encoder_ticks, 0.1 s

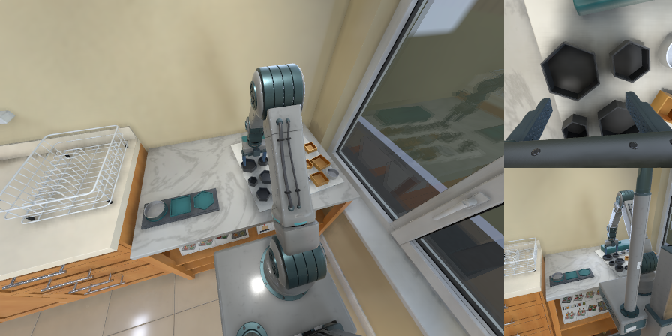R joints 2 36 -3 107 3 38 -7, 554 -35 86, 0 0 -100, 0 -100 0, 93. Torso joints 548. Base. Head -15 51. Camera -3 130 734, 61 -17 -77, -26 -96 0
2066,2456,2011,3262,2085,2475,1970,93,548,0,0,2048,1874,2623

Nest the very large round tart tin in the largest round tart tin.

2136,2480,2012,3212,2081,2501,1906,93,548,0,0,2048,1875,2623
